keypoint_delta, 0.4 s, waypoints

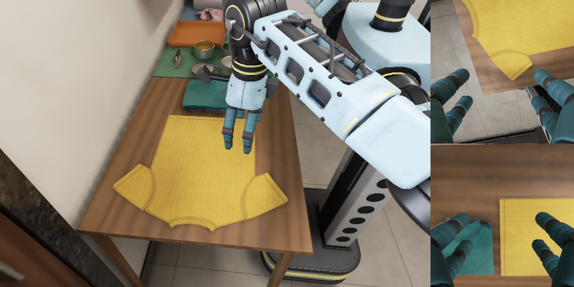R 140 441 734, 3 100 0, -10 0 -99, 73, tips 19 -44 131, 19 45 131, -19 45 131, -19 -45 131. L 51 363 386, 0 100 4, 31 -3 95, 72, tips 19 43 131, 19 -45 131, -19 -45 131, -19 45 131. Base. Camera 658, -1 72 69, 100 2 0

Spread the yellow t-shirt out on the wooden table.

R495518498505498467512499534t500519500i500482500m500482500r500518500 L512525500506498473501501547t500481500i500518500m500518500r500482500 B500500500
